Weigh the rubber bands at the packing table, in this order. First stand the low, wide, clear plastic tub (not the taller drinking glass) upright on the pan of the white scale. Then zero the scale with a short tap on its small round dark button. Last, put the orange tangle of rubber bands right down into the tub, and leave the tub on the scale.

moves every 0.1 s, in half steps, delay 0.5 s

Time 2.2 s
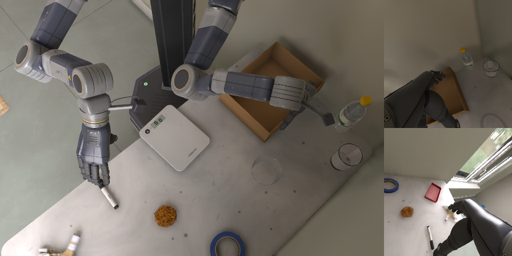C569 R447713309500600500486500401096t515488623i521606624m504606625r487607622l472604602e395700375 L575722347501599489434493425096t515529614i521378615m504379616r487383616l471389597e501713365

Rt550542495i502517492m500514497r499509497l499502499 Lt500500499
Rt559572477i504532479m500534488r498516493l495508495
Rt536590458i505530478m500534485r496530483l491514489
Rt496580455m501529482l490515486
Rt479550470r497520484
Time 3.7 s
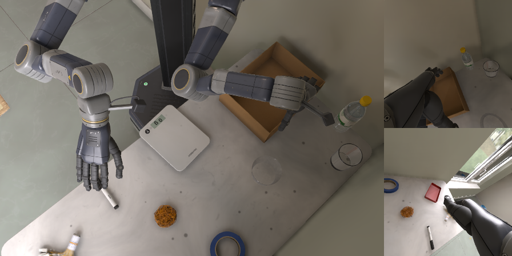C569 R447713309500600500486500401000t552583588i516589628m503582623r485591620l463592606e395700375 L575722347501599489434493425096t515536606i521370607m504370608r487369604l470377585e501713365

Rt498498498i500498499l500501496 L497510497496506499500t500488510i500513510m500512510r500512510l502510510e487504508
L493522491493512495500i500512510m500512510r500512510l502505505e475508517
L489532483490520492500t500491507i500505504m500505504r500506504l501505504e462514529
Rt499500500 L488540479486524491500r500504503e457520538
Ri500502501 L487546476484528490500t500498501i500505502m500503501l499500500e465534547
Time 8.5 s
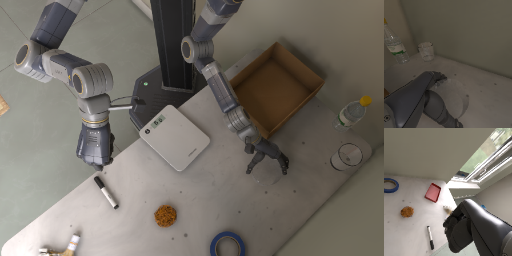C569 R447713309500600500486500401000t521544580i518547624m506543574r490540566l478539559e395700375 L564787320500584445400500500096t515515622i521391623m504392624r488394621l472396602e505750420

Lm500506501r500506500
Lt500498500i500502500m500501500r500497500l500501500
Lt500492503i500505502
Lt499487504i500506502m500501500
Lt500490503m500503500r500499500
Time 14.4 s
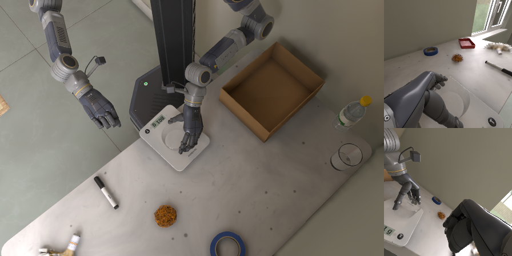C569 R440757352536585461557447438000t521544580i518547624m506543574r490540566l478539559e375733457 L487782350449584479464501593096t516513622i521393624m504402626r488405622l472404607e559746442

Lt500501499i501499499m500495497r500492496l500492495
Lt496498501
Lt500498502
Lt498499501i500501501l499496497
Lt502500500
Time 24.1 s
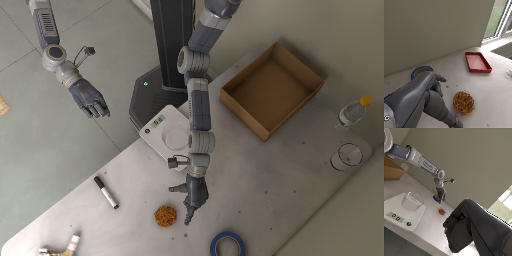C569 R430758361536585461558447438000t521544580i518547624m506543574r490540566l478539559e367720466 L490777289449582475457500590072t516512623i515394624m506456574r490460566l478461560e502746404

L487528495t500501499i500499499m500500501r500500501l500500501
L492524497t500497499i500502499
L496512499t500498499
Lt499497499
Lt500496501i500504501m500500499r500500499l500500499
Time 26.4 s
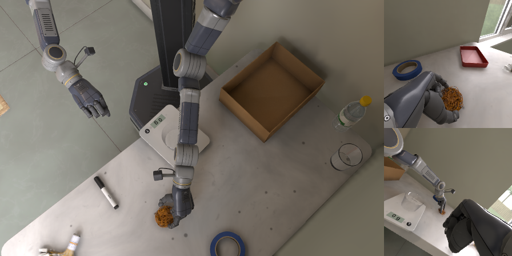C569 R430758361536585461558447438000t521544580i518547624m506543574r490540566l478539559e367720466 L479790283449582475457500590041t515492624i515417626m506456569r490460561l479461555e499742398

L501438503m500500497r499499498
L502422507
L505414523501502498500t501486499i501515498m500499498l500499499
L507418542501506496500
L509438567502510494500r500498499l500499499
L510460586503514492500
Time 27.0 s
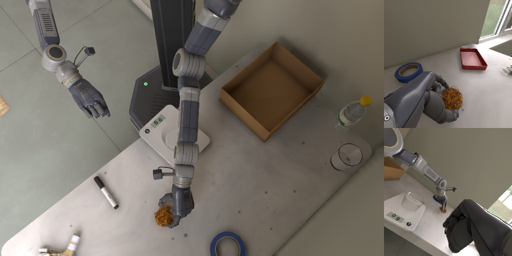C569 R430758361536585461558447438000t521544580i518547624m506543574r490540566l478539559e367720466 L479785283449582475457500590039t515490625i515418626m506456565r490459558l479460552e499742399

L512482595503514492500
L513496598505514493500
L515500598505516493500e554528563
L515500598503516491500
L512500599503516491500
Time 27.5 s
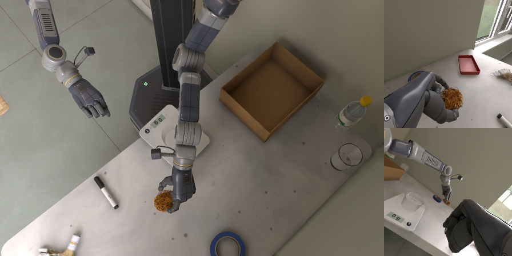C569 R430758361536585461558447438000t521544580i518547624m506543574r490540566l478539559e367720466 L481764297451585479463501593038t515490625i515419625m506455563r490457556l478458551e500746407

L512502599505516493500
L514502600505516493500
L514502596503514491500
L511510584503512492500
L510522569504510495500
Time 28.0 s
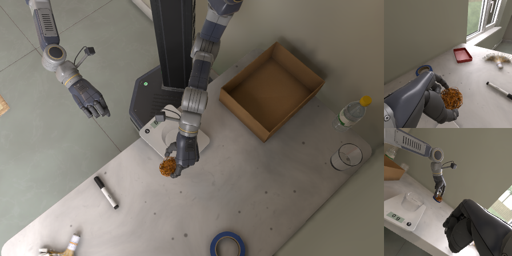C569 R430758361536585461558447438000t521544580i518547624m506543574r490540566l478539559e367720466 L484763322455588487474502597037t515489625i515420625m506455563r490457556l478458551e513752422

L507528542503508497500
L502526520
L500516506
hold
hold
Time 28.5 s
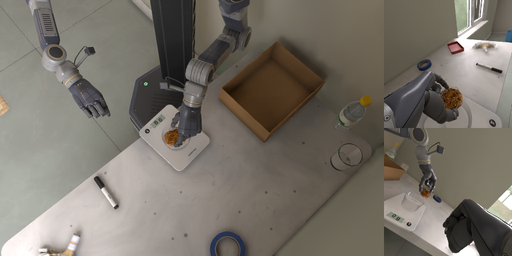C569 R430758361536585461558447438000t521544580i518547624m506543574r490540566l478539559e367720466 L487765348461592495487501599036t515489625i515420625m506455563r490457556l478458551e545752436

hold
R501498503 L503514503
L503530503
L503534503e523492502
L503530503
L501526503
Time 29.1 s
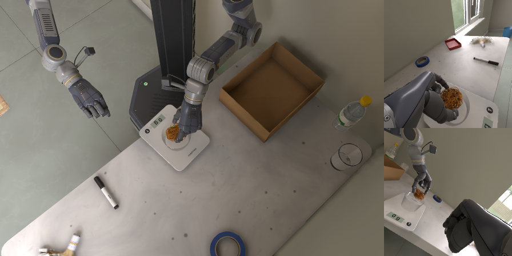C569 R430758361536585461558447438000t521544580i518547624m506543574r490540566l478539559e367720466 L487769350461592496489500599036t515488625i515420625m506455563r490457556l478458551e549751438

L501522503t500491499i501509499
L501512503t500497500i500503500
Lt500501500i500499500
Lt500502500i500498500
Lt500503500i500497500
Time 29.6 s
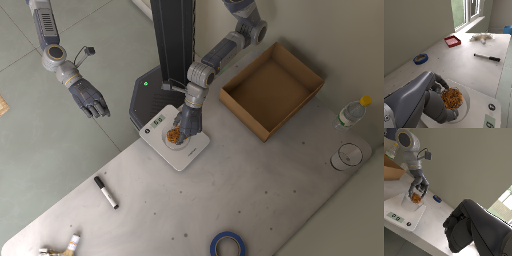C569 R430758361536585461558447438000t521544580i518547624m506543574r490540566l478539559e367720466 L487777351461592496489500599036t515488625i515420625m506455563r490457556l478458551e553749438

hold
Lt500501500i500498500m500501503r500501502l500501501
Lm500501507r500503503l501502505
Lm500501509r500501505l500501504
Lr500501503l501502504
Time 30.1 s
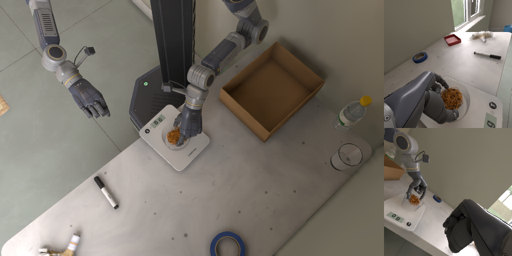C569 R430758361536585461558447438000t521544580i518547624m506543574r490540566l478539559e367720466 L487779351461592496489500599039t515490624i515418625m506455563r490457556l478458551e554749439

Lm500500505r500499505l501501505
L501496503r500501505l501501504
L501480503m500500502r500501505
L502458501t500504500i500495500l500500501
L504434499t500512500i500487500
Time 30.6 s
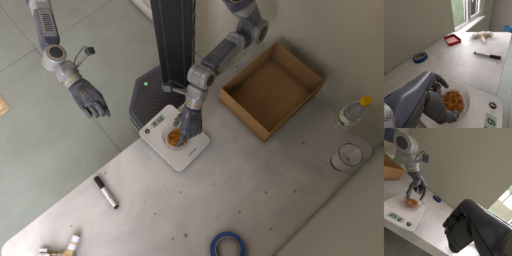C569 R430758361536585461558447438000t521544580i518547624m506543574r490540566l478539559e367720466 L487779351461592496489500599041t515492624i515416625m506457570r490459560l478460555e554749439

L513420498499500502500t500513500i500487500
L541422493500500506500i500491500
L566432487499502510500e480506504
L574444483498502512500e480504504
L568456486498500512500e466506499
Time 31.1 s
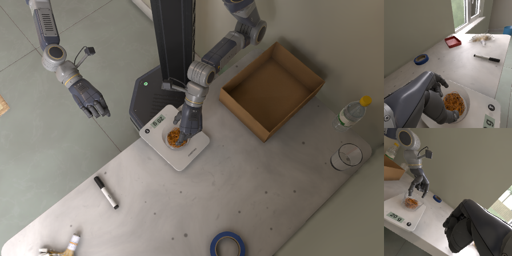C569 R430758361536585461558447438000t521544580i518547624m506543574r490540566l478539559e367720466 L488770351461592496489500599047t515495625i515411625m506457574r490460566l479461559e551750438

L553470489499500510500e464508494
L534480493500500506500
L516490497
hold
hold
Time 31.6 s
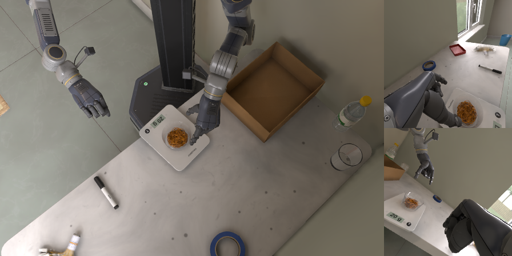C569 R430758361536585461558447438000t521544580i518547624m506543574r490540566l478539559e367720466 L501754347454589495490500599061t515505624i515402625m506457574r490460566l479461559e545751438

hold
hold
hold
hold
L501498503
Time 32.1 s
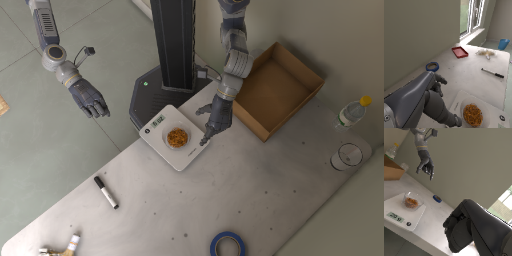C569 R430758361536585461558447438000t521544580i518547624m506543574r490540566l478539559e367720466 L507750346451587495490500599061t515505624i515402625m506457574r490460566l479461559e538753436

hold
hold
hold
hold
hold
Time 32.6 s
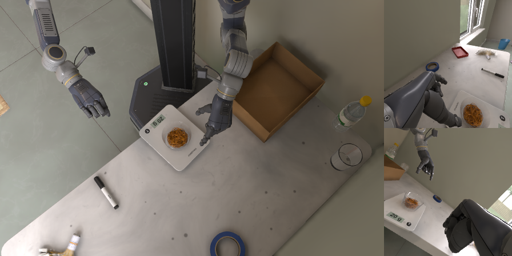C569 R430758361536585461558447438000t521544580i518547624m506543574r490540566l478539559e367720466 L507750346451587495490500599061t515505624i515402625m506457574r490460566l479461559e538753436

hold
hold
hold
hold
hold
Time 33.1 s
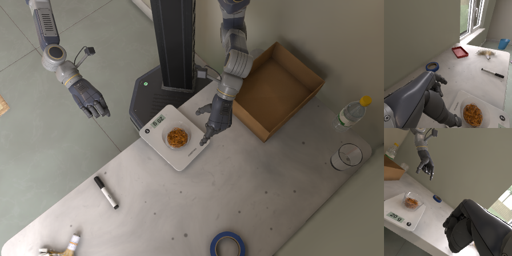C569 R430758361536585461558447438000t521544580i518547624m506543574r490540566l478539559e367720466 L507750346451587495490500599061t515505624i515402625m506457574r490460566l479461559e538753436

done
